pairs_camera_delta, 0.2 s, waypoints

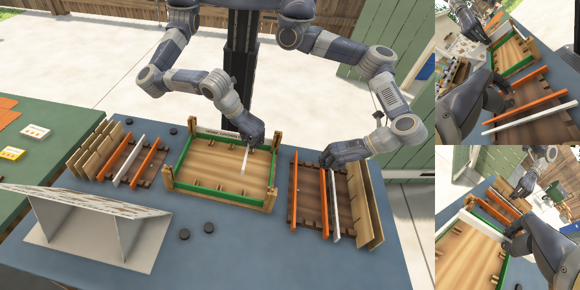R 105 -5 784, -1 71 70, 97 18 -17, 3, tips 15 37 124, 23 55 125, 7 55 125, -11 43 56, -22 41 51. L 373 67 794, -10 67 74, 98 18 -3, 15, tips 15 -32 125, 24 -62 126, 7 -61 125, -10 -40 66, -21 -39 59. Base. Camera 749, 1 -68 -73

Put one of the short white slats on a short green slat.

R: position x=+51 y=+4 z=-3 rotation rx=-0.8 ry=+0.4 rz=-0.4 grip=-3 thumb thumb_x=+2 thumb_y=+19 thumb_z=-7 index index_x=-2 index_y=-11 index_z=-4 middle middle_x=-1 middle_y=-10 middle_z=-5 ring ring_x=+0 ring_y=+0 ring_z=+0 little little_x=+1 little_y=-1 little_z=+1 | L: position x=+24 y=+22 z=+6 rotation rx=+0.3 ry=+1.9 rz=+4.4 grip=+1 thumb thumb_x=+0 thumb_y=+0 thumb_z=+0 middle middle_x=+0 middle_y=+0 middle_z=+0 ring ring_x=+0 ring_y=+0 ring_z=+0 little little_x=+0 little_y=+0 little_z=+0 | base forward=+0 left=+0 turn_left=+0.0
